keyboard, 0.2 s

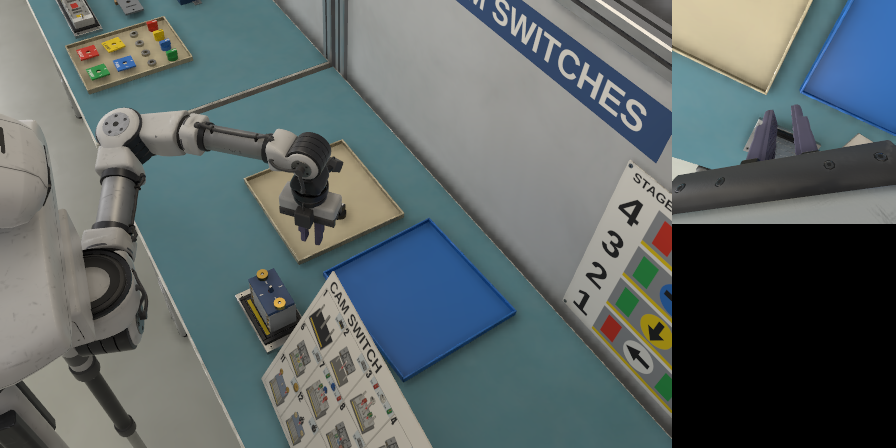R -53 1040 822, -1 100 -1, 94 0 -34, 19. Base. Camera 1153, 0 77 63, 100 0 0

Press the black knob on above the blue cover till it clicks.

> d16 f14 w42 e5
